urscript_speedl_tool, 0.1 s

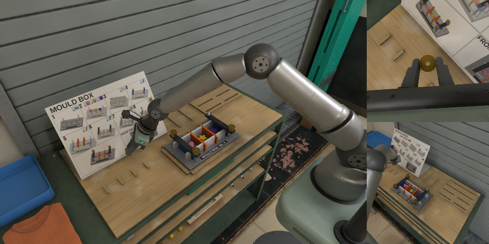R -209 702 672, -55 83 -3, -7 0 100, 28. Camera 807, 0 64 77, 100 0 0

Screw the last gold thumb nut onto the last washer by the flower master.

speedl(in_tool([-0.167, 0.140, -0.174, 0.10, -0.03, -0.16]), a=5)
rq_move(252)
